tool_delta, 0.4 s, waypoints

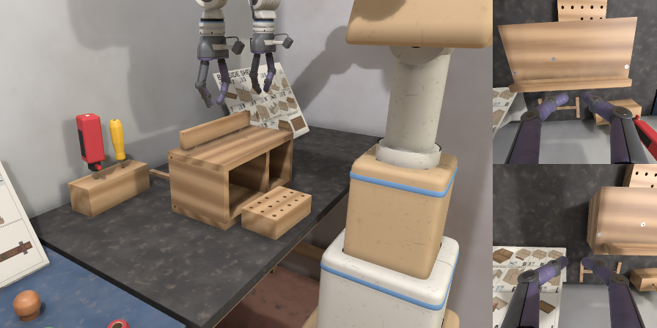R 46 183 1091, 0 100 -1, -58 -1 -81, 20, tips 0 -19 146, 0 18 147. L -77 183 915, 0 100 0, -58 0 -82, 20, tips 0 18 146, 0 -18 146. Base. Camera 430, 0 36 93, 100 0 0

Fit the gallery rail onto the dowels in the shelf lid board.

R499496500500500500499t500500500i500499501 L499496500500500502501t500500500i500500500 B500527502
